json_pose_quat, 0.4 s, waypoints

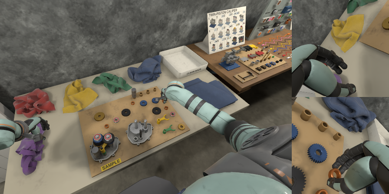R 488 -402 56, 0 0 -100, 91 -41 0, 16, tips 13 24 104, 20 52 105, 5 54 105. L 508 177 161, 0 0 -100, -96 28 0, 30, tips 13 -18 105, 20 -60 106, 6 -60 105. Base. Camera 78 -40 688, 57 -33 -75, -49 -87 1
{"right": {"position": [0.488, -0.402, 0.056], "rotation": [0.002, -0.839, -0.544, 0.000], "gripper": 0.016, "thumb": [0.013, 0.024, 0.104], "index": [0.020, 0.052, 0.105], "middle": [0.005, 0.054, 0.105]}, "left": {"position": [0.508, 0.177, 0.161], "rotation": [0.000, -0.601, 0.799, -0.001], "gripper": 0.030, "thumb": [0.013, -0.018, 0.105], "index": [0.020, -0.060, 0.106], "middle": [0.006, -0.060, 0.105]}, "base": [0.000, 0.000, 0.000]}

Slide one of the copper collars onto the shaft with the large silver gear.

{"right": {"position": [0.445, -0.274, 0.119], "rotation": [0.003, -0.830, -0.558, 0.001], "gripper": 0.001, "thumb": [0.014, 0.035, 0.101], "index": [0.019, 0.048, 0.104], "middle": [0.005, 0.048, 0.103]}, "left": {"position": [0.508, 0.178, 0.160], "rotation": [0.000, -0.602, 0.799, -0.001], "middle": [0.006, -0.061, 0.105]}}
